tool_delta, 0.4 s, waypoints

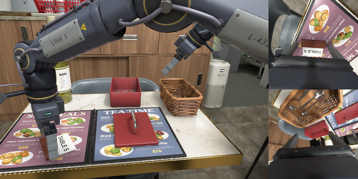R 138 199 711, -54 81 23, -40 0 -92, 110. L -218 322 421, -3 100 -2, -54 0 84, 110. Camera 1163, 1 38 92, 100 -2 0

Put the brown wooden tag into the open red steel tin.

R500500500500501500500 L500500513500500500500
